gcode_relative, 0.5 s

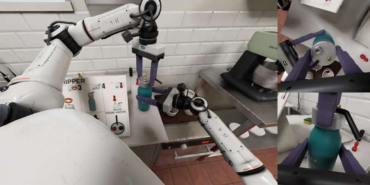R 434 303 1020, -15 97 -21, 99 15 0, 78. L 435 293 1106, 0 0 -100, 7 100 0, 67. Base. Head 43 41. Camera 131 57 1366, 55 51 -66, 68 -73 0

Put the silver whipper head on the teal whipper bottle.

T1 G91 G1 X0.0 Y0.0 Z0.0 A0.0 B0.0 C0.0 S66.9
T2 G91 G1 X0.0 Y-0.1 Z-1.2 A0.0 B0.0 C-26.1 S81.2
